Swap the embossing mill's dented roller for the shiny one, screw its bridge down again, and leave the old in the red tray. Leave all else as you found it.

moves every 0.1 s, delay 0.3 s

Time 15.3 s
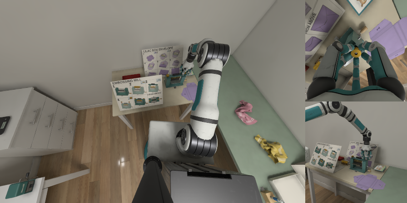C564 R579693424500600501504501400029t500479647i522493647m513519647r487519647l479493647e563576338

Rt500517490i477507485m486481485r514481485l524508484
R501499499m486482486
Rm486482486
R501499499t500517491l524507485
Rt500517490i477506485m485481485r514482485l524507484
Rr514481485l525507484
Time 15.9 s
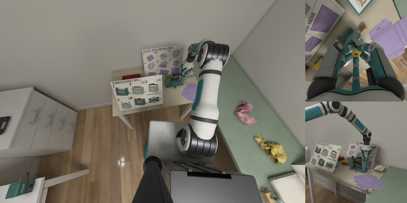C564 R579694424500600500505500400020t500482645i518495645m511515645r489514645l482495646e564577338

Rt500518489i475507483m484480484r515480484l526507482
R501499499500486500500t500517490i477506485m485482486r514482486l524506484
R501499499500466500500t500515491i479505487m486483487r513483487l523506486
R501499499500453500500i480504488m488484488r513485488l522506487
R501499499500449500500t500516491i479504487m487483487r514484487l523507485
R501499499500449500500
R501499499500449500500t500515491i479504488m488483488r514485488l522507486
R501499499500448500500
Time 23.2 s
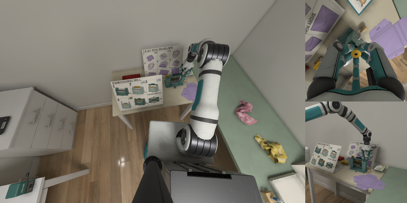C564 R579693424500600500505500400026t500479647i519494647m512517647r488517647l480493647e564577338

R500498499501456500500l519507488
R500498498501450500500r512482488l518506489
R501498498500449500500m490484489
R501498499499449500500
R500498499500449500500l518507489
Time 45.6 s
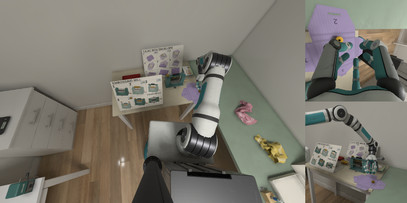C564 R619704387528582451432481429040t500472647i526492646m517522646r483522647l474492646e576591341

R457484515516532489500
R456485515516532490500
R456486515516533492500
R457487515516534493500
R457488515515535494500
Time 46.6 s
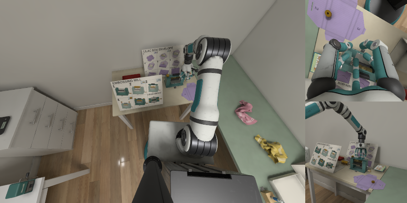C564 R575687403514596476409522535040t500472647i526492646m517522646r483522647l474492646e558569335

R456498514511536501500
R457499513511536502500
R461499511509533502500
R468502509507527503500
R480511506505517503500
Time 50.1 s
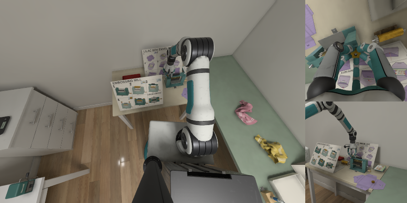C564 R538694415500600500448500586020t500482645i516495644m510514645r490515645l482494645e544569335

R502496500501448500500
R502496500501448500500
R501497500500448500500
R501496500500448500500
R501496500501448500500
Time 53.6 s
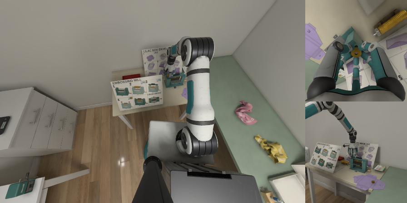C564 R538694416500600499487501599026t500479647i520494647m512517647r487517647l480493647e544569335

R501498499501487500500t500513493i481506489m488483488r511486490l518506490
R501498499501466500500t500512494i483505490m489484489r509488491l515506491
R501498499500452500500t500511494i485504491m490486490r509489492l514506492
R501498499500449500500i484504491m490485490l514507492
R501498499500449500500t500513493i481505489m488483488r511486490l517508490
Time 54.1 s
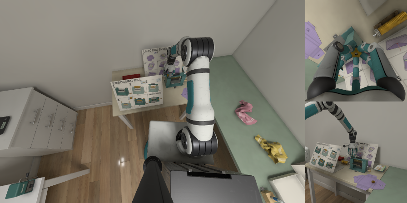C564 R538694416500600500479500598021t500481645i518495646m511516646r489514645l483493645e544569335

R501498499500449500500t500514492i480505487m487481486r512485488l518508488
R501498499500449500500i480505488r512485489
R501498499500448500500m488482487l518508489
R501498499500448500500r511485489
R501498499500449500500
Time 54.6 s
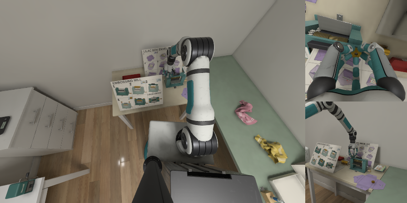C564 R538694416500600500409500541021t500481645i518495645m511516646r489514645l483494645e544569335

R501498499500449500500
R502498499500449500500
R502498499501449500500
R502498499501449500500
R502497499500451500500t500510495i484503491m490485490r509488492l514507492
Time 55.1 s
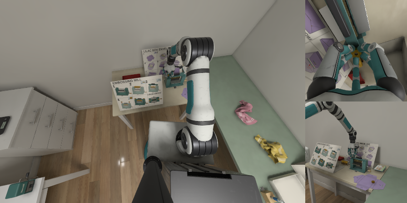C564 R538694416500600500410500456021t500482645i518495645m511515646r489514645l483494645e544569335

R501498499500467500500t500504498i494501497m496494497r504495497l506503497
R501498499500487500500t500499500i501500500m501500500r501500500l500500499
Rr500501500l499500500
R502498499500503500500m501500500
R502498499500521500500t500499499i500500499m500500499r500500499
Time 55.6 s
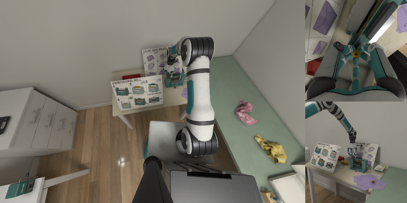C564 R538694416501600500481500402021t500481645i518495645m511516646r489514645l482494645e544568335

R501499499500540500500t500498499i502499499m501502499r499501499l498499499
R501499499500549500500t500493500i506498500m503506499r496504499l494498500
R501499499500551500500i506497501m504506500r495505500l493498500
R501499499500551500500t500495501m503504501r496505501l495499501
R501500499501551500500t500498501i503498501r498503501
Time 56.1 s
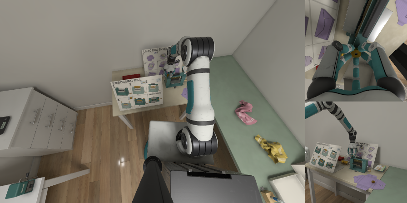C564 R538693416501600500457500410027t500479645i520495645m513517646r488517646l480493646e544568335

R500499499501551500500r500501501
R500499498500551500500
R501499498500551500500
R501499499500551500500
R501499499500551501500
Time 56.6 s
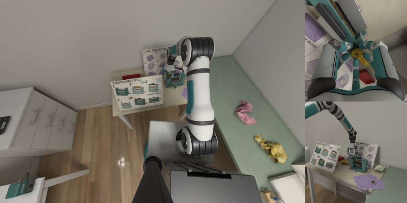C564 R538694416501600500401501485040t500472646i526492646m517523647r483522646l474492646e544568335

R501499499500551501500
R501499499500551500500
R501499499500551500500
R501499499500545500500t500502500i498501500m498498500r501498500l501500500
R501499499500526500500t500505500i495502500m496495500r503496500l505501500
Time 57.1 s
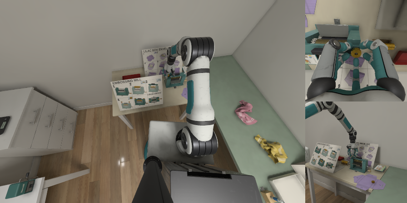C564 R538694416500600500432500573040t500472646i526491646m517523647r484522646l474492646e544569335

R501499499500509500500t500509500i492503500m495493500r505493500l508502500
Rt500505500i496501500m497496500r503496500l506502500
Rt500505500i495501500m497495500r503496500
Rt500501500i499500500m499498500r501499500
Rt500505497i492502496m495494496r505494496l506502497
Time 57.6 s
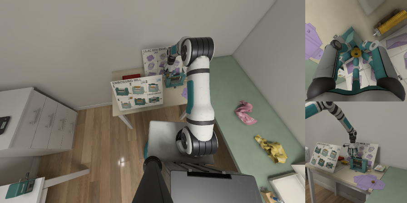C564 R538694416500600499487501599031t500477646i522493647m514519647r486519647l477492646e544569335

Rt500508495i488504493m493490493r507490493l511504494
Rt500511494i484505491m491487491r509487491l514505492
Ri486505492r509489493l513504493
R501499499m492489492
hold
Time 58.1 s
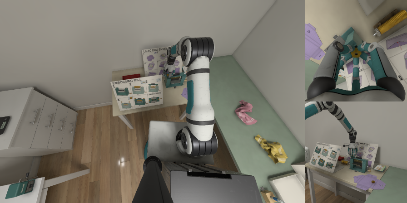C564 R538694416500600499487501599021t500481646i519494646m511515646r488515645l482494645e544569335

hold
R501498499500478500500
R501498499500456500500
R501498499501449500500i485505492m491488492r510489492l513503493
R501498499501449500500t500512494i482506490m490485490r511486490l516504491
R501498499500449500500t500514492i480507488m488483488r513484488l518505489
R501498499499449500500
R501498499500449500500i480506488m489483488r513485488
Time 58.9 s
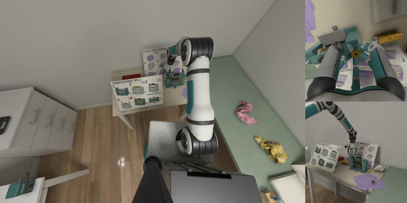C564 R538694416500600499448501585021t500481646i519494646m511515646r489515646l482494645e544569335

R501498499500449500500
R501498499500448500500
R501498499500448500500
R502498499500449500500
R502498499500449500500
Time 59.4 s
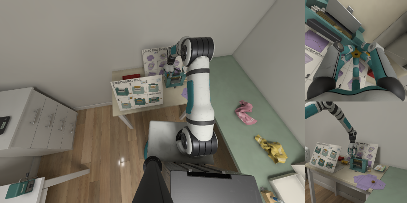C564 R538694416501600500400501496021t500482645i518494646m510515645r489514645l483494645e544569335

R502498499500449501500
R501498499500449501500
R501498499500456500500t500508496i488504494m493490494r509491494l511503494
R501498499501476500500t500501499i498501499m499498499r502498499l502500499
R501498499501493500500t500499500i501500500m501500500r500501500l499500500
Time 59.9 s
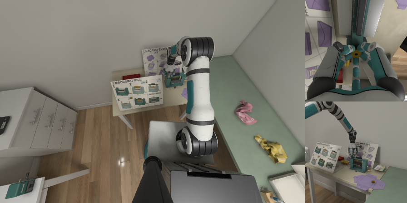C564 R538694416500600500447500415021t500482645i518494645m511515645r488514645l483495645e544569335

Rm501500500
R501499499500509500500t500499499i500499499m501500499r500500499
R501499499500529500500i501499499m500500499r500500499l500500499
R501499499500544500500t500496500i504499500m502503500r498503500l497498500
R501499499500550500500t500494501i506498500m504506500r496506500l494497500
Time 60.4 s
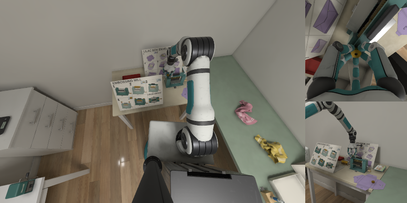C564 R538694416500600501486501401025t500480646i520494646m512516646r487516646l481494646e544568335

R501499499500551500500t500494501i505499501m504507500l493497501
R501499498500551500500t500496501m503504501r498504501l495498501
R501499498500551500500i502500501l498499501
R501499499500551500500
R501499499500551501500
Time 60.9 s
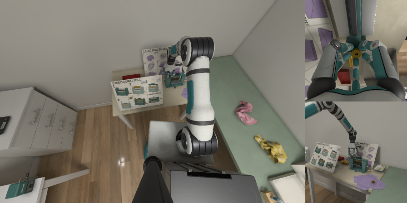C564 R538694416501600500421501439036t500474646i525492646m515521646r484521646l476492645e544569335

R501499499500551500500
R501499499500551500500
R500499499500551500500
R501499499500551500500
R501499499501551500500
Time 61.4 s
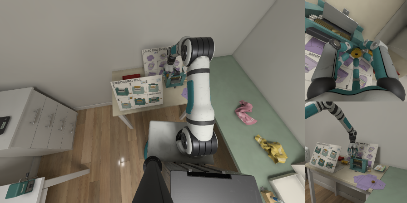C564 R538694416500600500402500521040t500473646i526492647m517523647r484523647l473491646e544569335

R501499499501551500500m499499500
R501499499500538500500t500503500i496501500m497496500r502497500l503501500
R501499499500518500500t500507500i493502500m495494500r504494500l507502500
Rt500507500i495501500m496495500r503496500l510503500
Ri495502500m496495499r503496500l505502500
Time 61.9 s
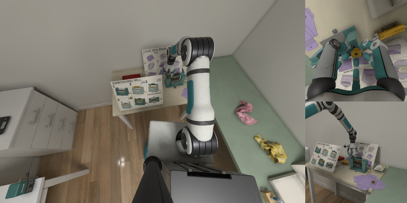C564 R538694416500600500471500596040t500473646i526492647m517523647r484523647l473491646e544569335

Rt500500501i495502500m497496500r503495500l505502500
Rt500504498i494502497m496495497r504495497l505502497
Rt500509495i488504493m493489493r507490493l512504493
R501499499500487501500t500512493i486504491m491487491r508489491l514505491
R501498499500466501500
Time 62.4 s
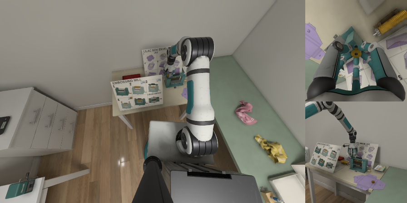C564 R538694416500600500487500599026t500479647i520494647m512517647r488517647l481494647e544569335

R501498499500452500500i486504492r508489493l514505492
R501498499500449500500t500511494i485504491m492486490r508488492l515505491
R501497499500449500500t500513493i482505489m490483488r510486490l518506489
R501497499500449500500t500514492i481505488m490482487r511485489l518507488
R501497499501448500500
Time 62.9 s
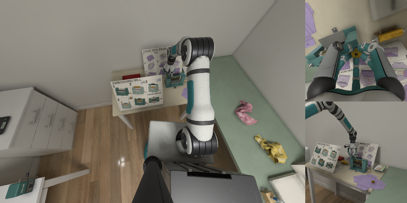C564 R538694416500600500455500589022t500481645i518495646m510516646r489515645l483494646e544569335

R501497499501448500500m490482488r511486490l518508488
R501497499500449500500
R501497499500449500500
R502497499500449500500
R502497499500449500500
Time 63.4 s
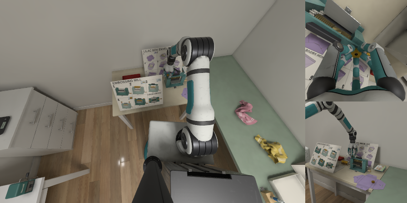C564 R538694416500600500400500503021t500481645i518495645m510516645r489515645l483494645e544569335

R502497499500449500500
R502497499500449500500t500513493i481504489m491481488r510485490
R502497499501451500500t500511494i484503491m492484490r508488492l514506491
R502497499501467500500t500504498i494501497m497494497r503495497l506502497
R502497499500487500500t500499500i501500500m500501500r500501500l500499500
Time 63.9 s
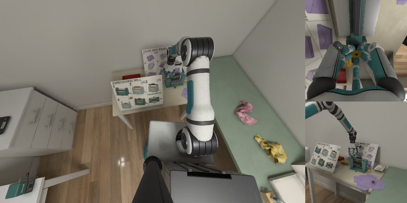C564 R538694416500600500441500419021t500481645i518495645m510516646r490515645l483494645e544569335

Rl500500499
R501498499500503500500i501500500m501500500r500501500l500500499
R501499499500521500500t500499499m501500499l500500499
R501499499500540500500t500497500i502499500m502501500r499501500l498500500
R501499499500549500500t500494500i505498500m504505499r497504499l494498500
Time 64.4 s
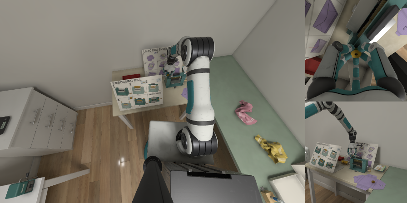C564 R538694416500600500486500401025t500479646i519495646m510518646r488517646l481493646e544568335

R501499499500551500500t500495501i506498501m504505501r495505500l492498501
R501500498500551500500t500496501i505498501l494498501
R501499498500551500500m502502501r498502501l497499501
R501499499501551500500i502499500
R501499499501551500500m501500500
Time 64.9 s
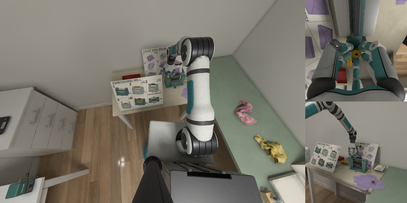C564 R538693416501600500426500433034t500474646i523493646m514521646r486520645l476492646e544569335

R501499499500551500500
R501499499500551500500
R501499499500551500500
R500499499500551501500
R501499499500551501500
